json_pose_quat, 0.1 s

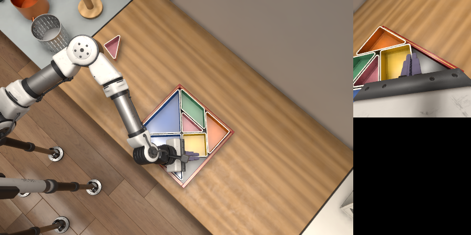R 573 -548 47, 49 -54 -68, -75 -66 -1, 3. Base. Camera 444 -572 1149, 18 15 -97, 64 -77 0
{"arm": {"position": [0.573, -0.548, 0.047], "rotation": [0.160, 0.836, -0.378, 0.365], "gripper": 0.003}, "base": [0.000, 0.000, 0.000]}

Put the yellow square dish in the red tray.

{"arm": {"rotation": [0.160, 0.835, -0.378, 0.366], "gripper": 0.014}}
